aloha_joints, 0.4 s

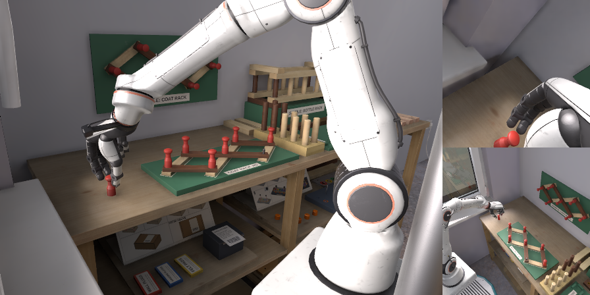R joints -19 15 110 -58 30 54, 676 148 58, 7 -11 -99, 100 -5 8, 34, tips 22 39 176, 34 94 178, 9 95 178, -14 57 94, -30 55 84. Torso joints 371. Base. Camera -71 601 444, 59 -74 -34, -77 -63 3
[-0.338, 0.267, 1.914, -1.013, 0.518, 0.938, 0.25, 0.022, 0.039, 0.176, 0.034, 0.094, 0.178, 0.009, 0.095, 0.178, -0.014, 0.057, 0.094, -0.030, 0.055, 0.084, 0.371, 0.000, 0.000, 0.000]

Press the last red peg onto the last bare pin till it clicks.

[-0.338, 0.287, 1.927, -1.064, 0.494, 1.010, 0.25, 0.022, 0.039, 0.176, 0.034, 0.094, 0.178, 0.009, 0.095, 0.177, -0.014, 0.057, 0.093, -0.030, 0.055, 0.084, 0.371, 0.000, 0.000, 0.000]
